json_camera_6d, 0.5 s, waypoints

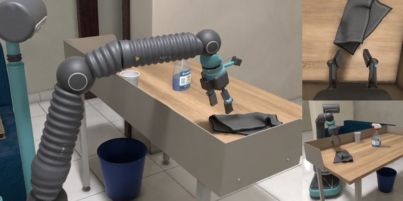R 228 16 1181, 28 79 55, 55 34 -77, 59. Camera 1322, 1 -92 -39
{"arm": {"position": [0.228, 0.016, 1.181], "rotation": [0.791, -0.511, 0.337, 0.546, 0.338, -0.767], "gripper": 0.059}}

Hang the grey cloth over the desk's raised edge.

{"arm": {"position": [0.220, 0.085, 1.214], "rotation": [0.783, -0.515, 0.348, 0.558, 0.335, -0.760], "gripper": 0.059}}
